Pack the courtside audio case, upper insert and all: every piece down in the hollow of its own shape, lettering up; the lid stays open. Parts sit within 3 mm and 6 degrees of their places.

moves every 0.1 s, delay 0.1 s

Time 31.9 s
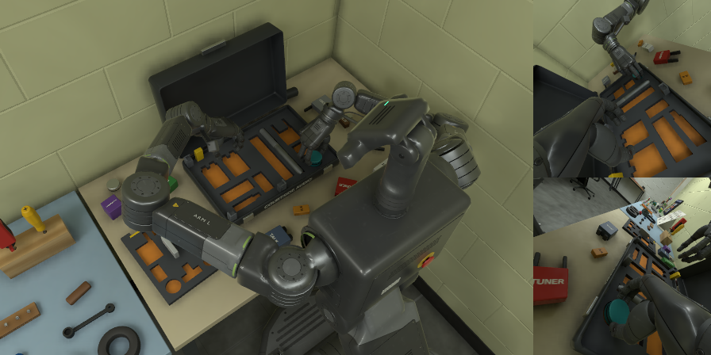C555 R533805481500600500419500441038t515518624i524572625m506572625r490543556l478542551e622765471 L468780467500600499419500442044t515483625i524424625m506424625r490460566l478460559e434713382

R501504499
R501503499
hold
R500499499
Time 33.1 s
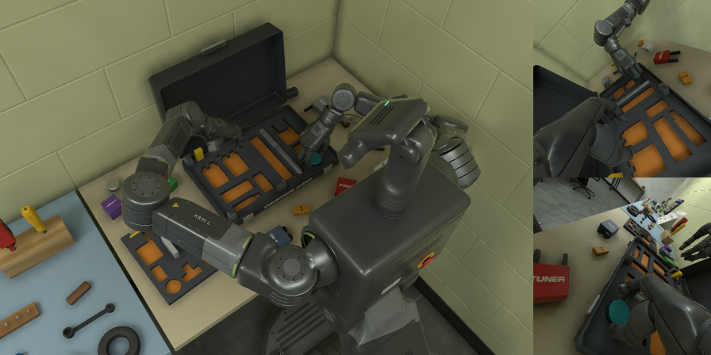C555 R533807481500600500419500441040t515517624i524572625m506572625r490543556l478542551e622766471 L468780467500600499419500442044t515483625i524424625m506424625r490460566l478460559e434713382

R500497499t500499500i500503500m500503500
R500492499t500497500i500505500m500504500
R500487499t500496500i500506500m500506500r500498503l500499504
R500487499t500498500r500498506l500499503
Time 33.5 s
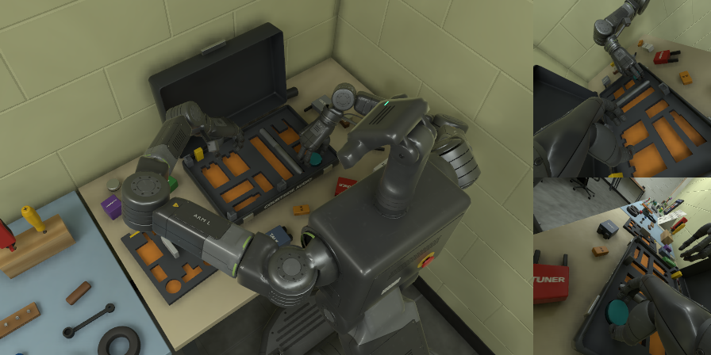C555 R533806481500600500419500441047t515514624i524576625m505577625r490543556l478542551e622765471 L468780467500600499419500442044t515483625i524424625m506424625r490460566l478460559e434713382

R500490499m501503500r500500505l501498506
R500494499t500501500r500500503l501499503
Rr500500502l500500503
Rr500500502l500500502
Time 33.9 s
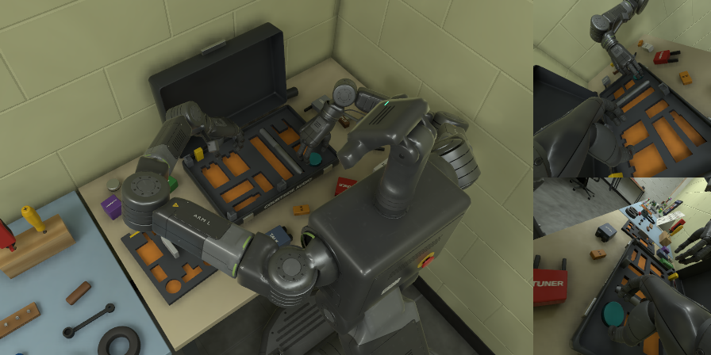C555 R533803481500600500419501441052t515513624i524580625m506580625r490541563l478540557e621764472 L468780467500600499419500442044t515483625i524424625m506424625r490460566l478460559e434713382

Rr500500502l501499502
Rr500500502l501500501
R500495499l501500501
R500488499r500499501l500500501
R501478499500500501500r500499501
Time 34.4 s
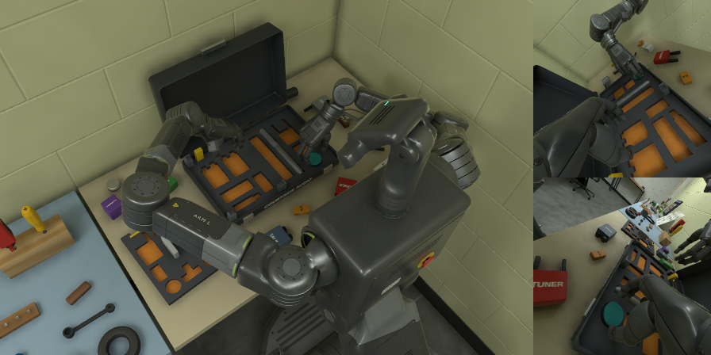C555 R533801481500600500419501441052t515513624i524580625m506580625r490541565l479539559e621764472 L468780467500600499419500442044t515483625i524424625m506424625r490460566l478460559e434713382

R501468499
R500461499
R500459499
R500465498
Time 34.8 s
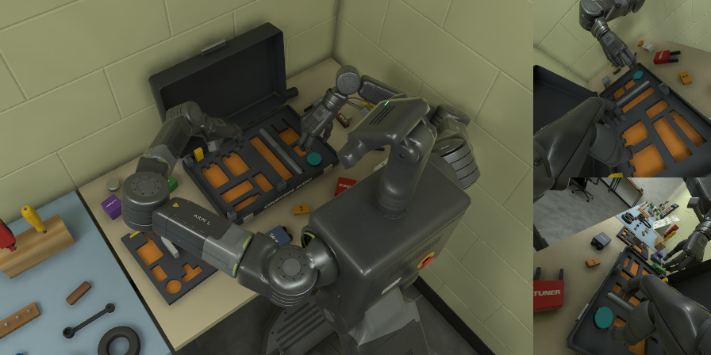C555 R533786481500600500419500441052t515513624i524580625m506580625r490540566l479539560e621759475 L468780467500600499419500442044t515483625i524424625m506424625r490460566l478460559e434713382

R500474499
R500484499
hold
hold
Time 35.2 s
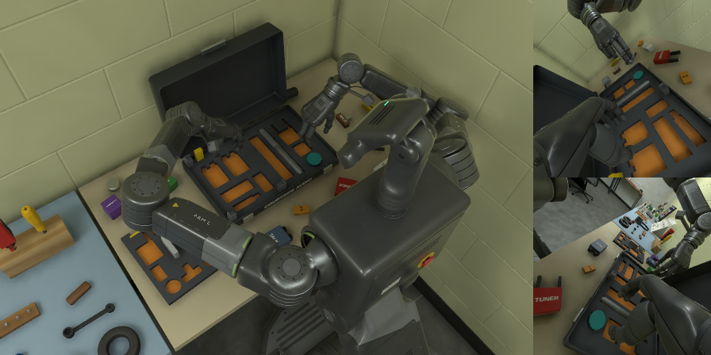C555 R533779481500600500419500441052t515513624i524580625m506580625r490540566l479539560e620757477 L468780467500600499419500442044t515483625i524424625m506424625r490460566l478460559e434713382

R500499499
hold
B500500499
B496503490
B490508473
B483514454
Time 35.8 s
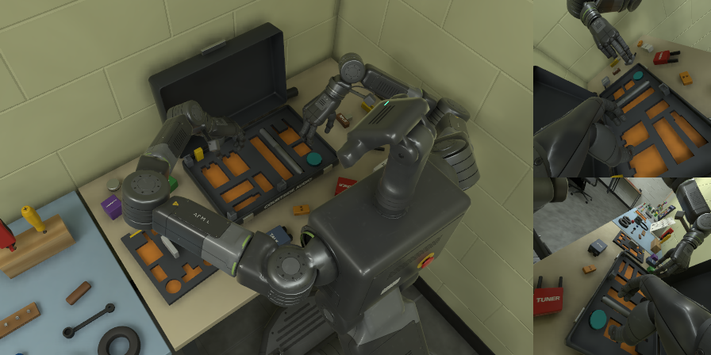C555 R536780480500600500417500444052t515513624i524580625m506580625r490540566l479539560e623757473 L471781469500600499417499444044t515483625i524424625m506424625r490460566l478460559e434713384

B478518442
B476520437
B478518441
B482515451
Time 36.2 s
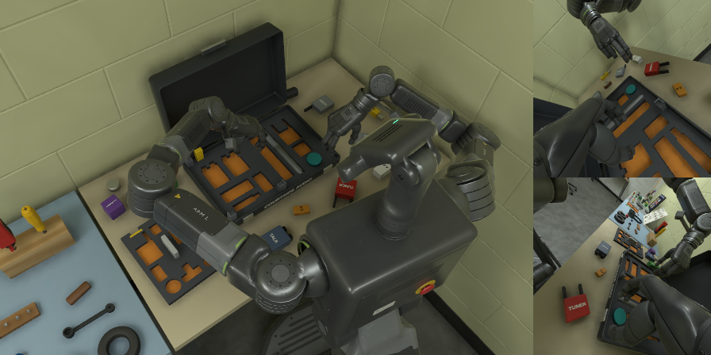C555 R554779468500600501409500459052t515513624i524580625m506580625r490540566l479539560e638757447 L487780468500600500408500460044t515483625i524424625m506424625r490460566l478460559e437713392

B489509468
B496504486
hold
hold
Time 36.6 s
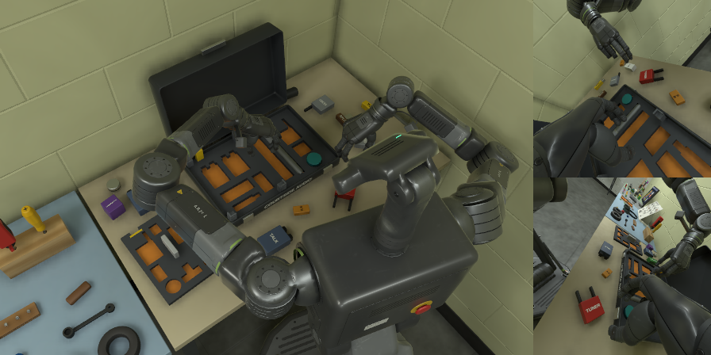C555 R559779465500600500407500464052t515513624i524580625m506580625r490540566l479539560e642757439 L492780468500600500406500465044t515483625i524424625m506424625r490460566l478460559e438713395

hold
hold
hold
hold
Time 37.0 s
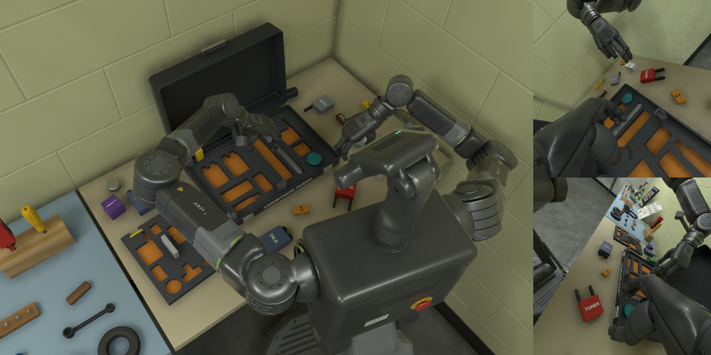C555 R559779465500600500407500464052t515513624i524580625m506580625r490540566l479539560e642757439 L493780469500600499406500465044t515483625i524424625m506424625r490460566l478460559e438713395

hold
hold
hold
Ri500501500 L499499498
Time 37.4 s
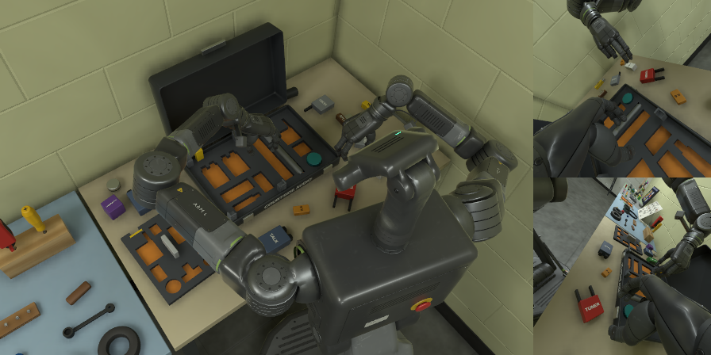C555 R559779465500600500407500464052t515513624i524580625m506580625r490540566l479539560e642757439 L492780469500600499406500465044t515483625i524424625m506424625r490460566l478460559e438713395

R502499499500503500500t500498500i500503500m500502500 L496498497
R506499501500507500500 L489497495
R514499504500517500500 L473496489
R523500507500528500500 L456497482e479502475
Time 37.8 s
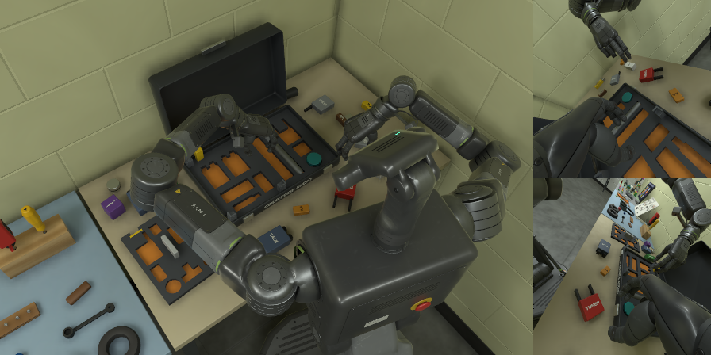C555 R562779466500600500403500475055t515512624i524582625m507582625r490540566l479539560e646756437 L487780467500600500406499465044t515483625i524424625m506424625r490460566l478460559e435713392

R531508509500538500500 L442498477e475503466
R536517511500544500500 L435498474e476504464
R539529512500547500500 L432498473e479505465
R539538513500547500500 L431499474500500500500e483504469
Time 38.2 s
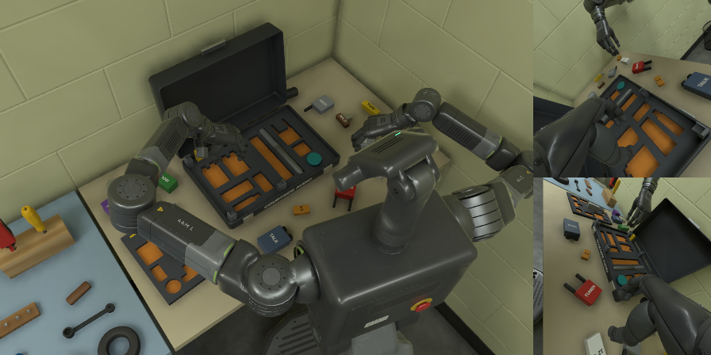C555 R576786471500600500406500534056t515512624i524582625m506582625r490540566l479539560e663751423 L462779457500600500406500465044t515483625i524424625m506424625r490460566l478460559e425715377

R534542511501541500500 L438500477e488502475
R527540510501534500500 L448500481
R518533506500523500500 L466500487
R509524503500512500500 L482500493
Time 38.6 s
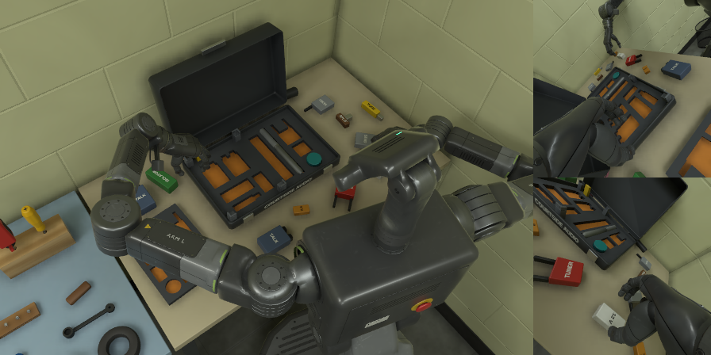C555 R587802475499600500433500574056t515512624i524582625m506582625r490540566l479539560e669749413 L440780449500600500406500465044t515483625i524424625m506424625r490460566l478460559e421716369

R503512501 L494499498500500500500
R501504500500501499500 L499499499
hold
hold
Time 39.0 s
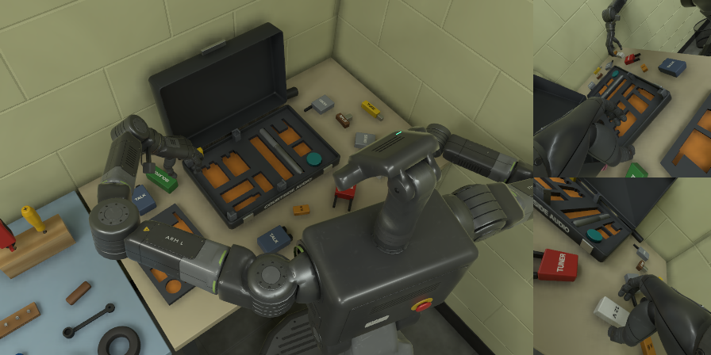C555 R588806476500600500436500577056t515512624i524582625m506582625r490540566l479539560e669751413 L439780448500600500406500465044t515483625i524424625m506424625r490460566l478460559e421717368

hold
R500499499
hold
L501499500
hold
L501499500
hold
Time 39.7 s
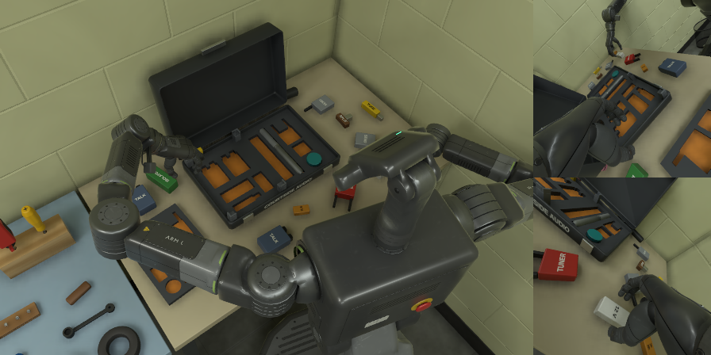C555 R588806476500600500436500577056t515512624i524582625m506582625r490540566l479539560e669751413 L439780448500600500406500465044t515483625i524424625m506424625r490460566l478460559e421716368

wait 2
R500505500t500505500i500495500m500495500
R500510500500501501500
R500512499t500505500i500495500m500495500
R500509499t500504500i500495500m500495500
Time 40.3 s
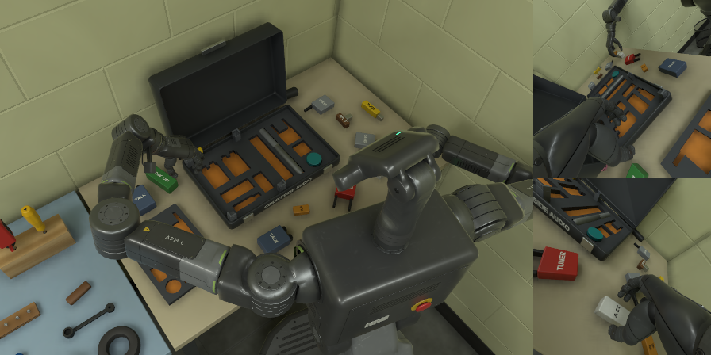C555 R588808476500600500436500577049t515515625i524579625m506579625r490540566l479539560e668752412 L439780448500600500406500465044t515483625i524424625m506424625r490460566l478460559e421716368

Rt500504500i500495500m500495500
R500501500t500504500i500495500m500495500
Rt500504500i500495500m500495500
Rt500504500i500496500m500495500
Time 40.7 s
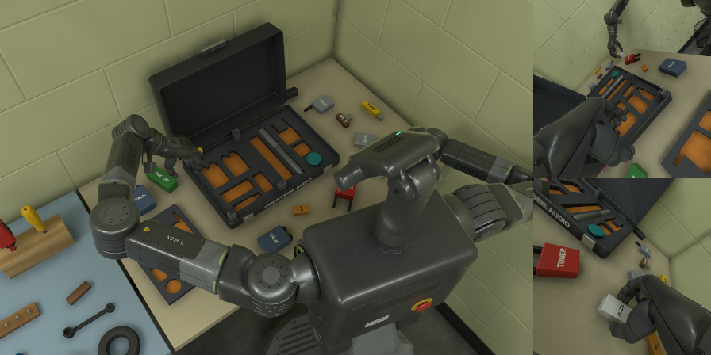C555 R588810476499600500436500577037t515520625i524572625m506572625r490540566l479539560e668753412 L439780448500600500406500465044t515483625i524424625m506424625r490460566l478460559e421716368

Rt500505500i500496500m500495500
Rt500505500i500495500m500495500
Rt500501500i499500500m500499500
Rt500509498i499497499m500497498r500500499l500500499
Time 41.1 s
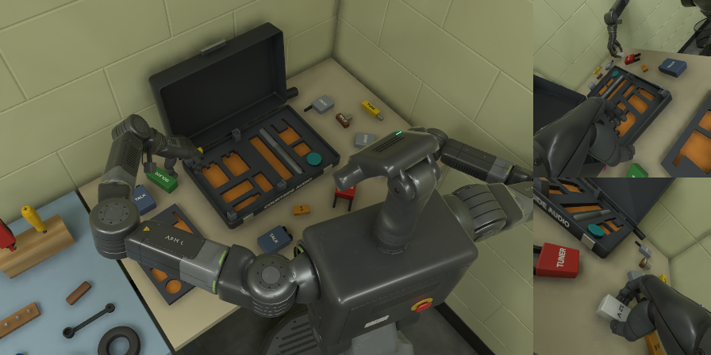C555 R588810476499600500436500577031t515522625i524568626m507568626r490540566l479539560e668753412 L439780448500600500406500465044t515483625i524424625m506424625r490460566l478460559e421716368

R500499499t501517496i499494498m499493497r500500497l501500497
Rt502522494i499491498m499490496
Rt502520495r500500497l501501497
R499494499t502520494i499490497m500489496r500500497l501501497
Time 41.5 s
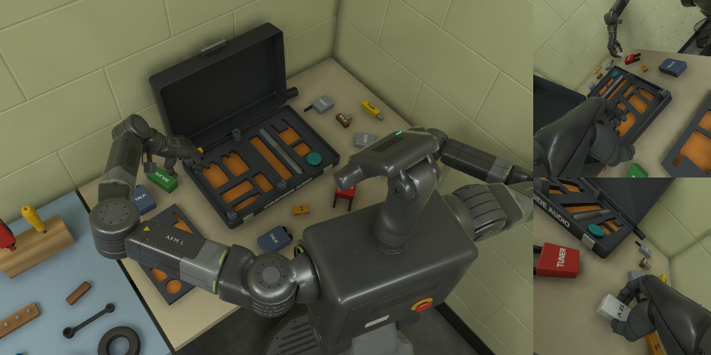C555 R588810476499600500436500577029t515524624i523568625m506568625r490540563l479539556e668753412 L439780448500600500406500465044t515483625i524424625m506424625r490460566l478460559e421716368

R498487499500499500500
R491475498500495500500r500500497l500500498
R479465496500490499500
R462458494500483500500t501520495i499490498r500501497l500500498
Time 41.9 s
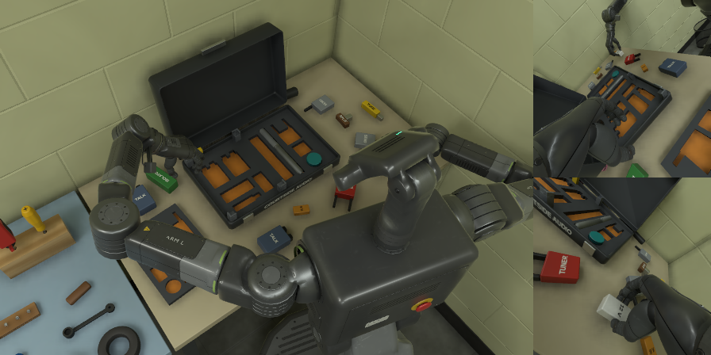C555 R584802475500600500431500573028t515524624i523568625m506568625r490540559l479540554e667752415 L439779448500600500406500465044t515483625i524424625m506424625r490460566l478460559e421716368

R446457492500476500500
R435462490500471500500
R432471489500469500500r500501499l500501499
R430482489500468500500
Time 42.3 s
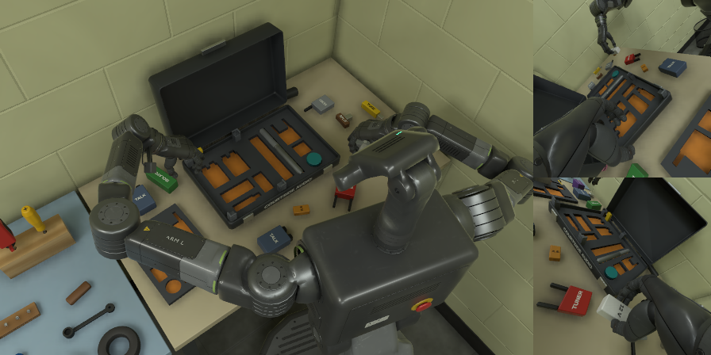C555 R560787471500600500409500542029t515524624i524568625m506568625r490541557l479540552e650759431 L439780448500600500406500465044t515483625i524424625m506424625r490460566l478460559e421716368

R431491489500469500500
R432497489500470500500r499501499l500501499
R432498488500469501500
R433499489500469501500
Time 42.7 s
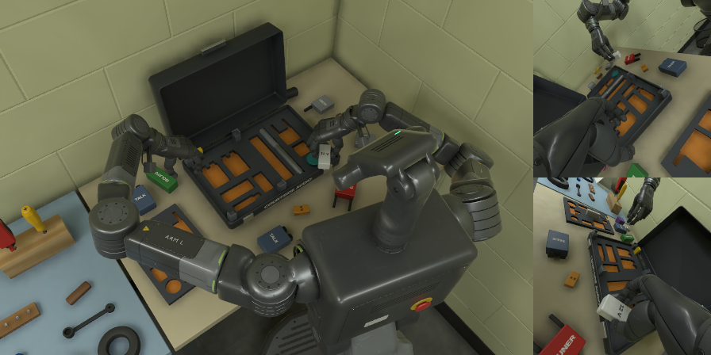C555 R531785467501600500400501498029t515524624i524568625m506568625r490542556l478542551e623763444 L439780449500600500406500465044t515483625i524424625m506424625r490460566l478460559e421716368

R432499489500469501500
R434504489500470501500
R438512489501471501500
R449522491501476501500
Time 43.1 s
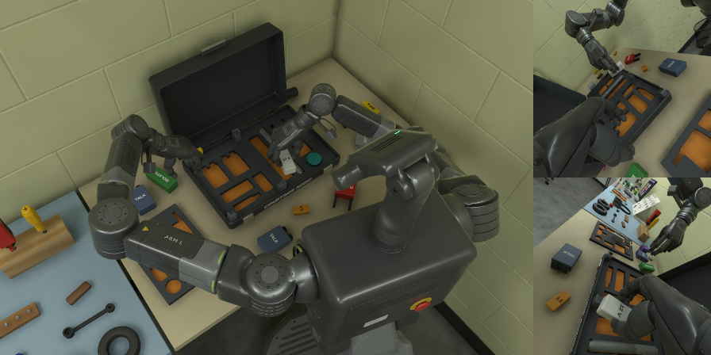C555 R503788463501600500410501457029t515524624i524568625m506568625r490542556l478542551e593759448 L439780448500600500406500465044t515483625i524424625m506424625r490460566l478460559e421716368

R464529493501483501500
R482530497500491500500
R493524499500496500500
R500515500
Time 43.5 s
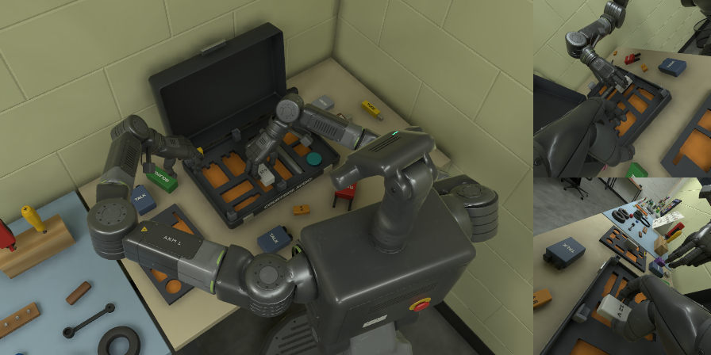C555 R492799461501600499419501442029t515524624i524568625m506568625r490542556l478542551e579759445 L439780448500600500406500465044t515483625i524424625m506424625r490460566l478460559e421716368

R502506500501500501500
hold
hold
R501499499
hold
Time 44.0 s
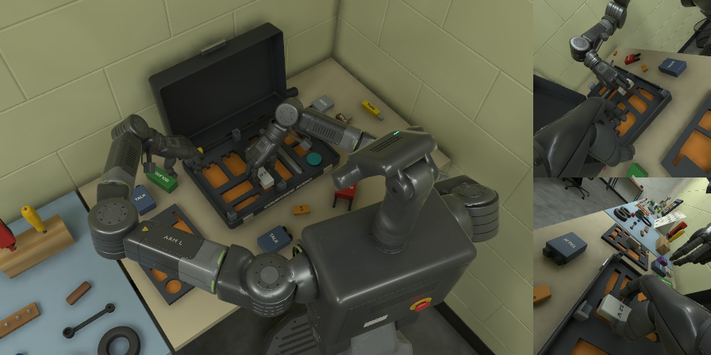C555 R493801461500600500419501442029t515524624i524568625m506568625r490542556l478542551e579760445 L439780448500600500406500465044t515483625i524424625m506424625r490460566l478460559e421716368

hold
R503498500
hold
hold
hold
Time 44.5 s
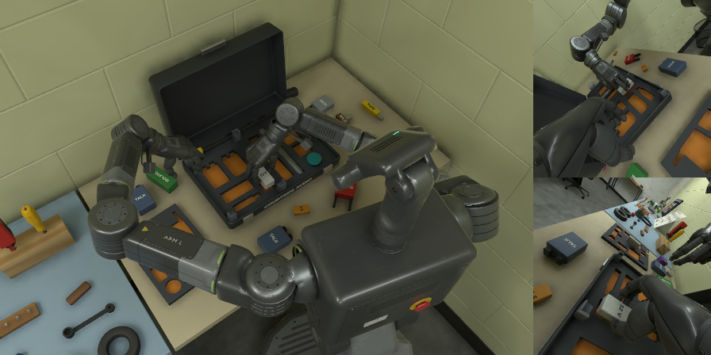C555 R493801461500600500419500442029t515524624i524568625m506568625r490542556l478542551e580760445 L439780448500600500406500465044t515483625i524424625m506424625r490460566l478460559e421716368

R501502499
R501505500
hold
hold
hold
